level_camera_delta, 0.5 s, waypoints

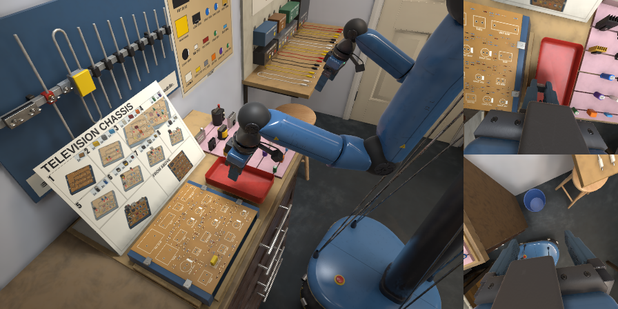R 346 590 1018, -23 96 19, 64 0 77, 94. L -17 609 560, -23 97 13, 48 -1 88, 17. Base. Camera 707, -3 69 72, 100 4 0

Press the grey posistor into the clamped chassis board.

R500500500 L472503337499500500483 B500500500
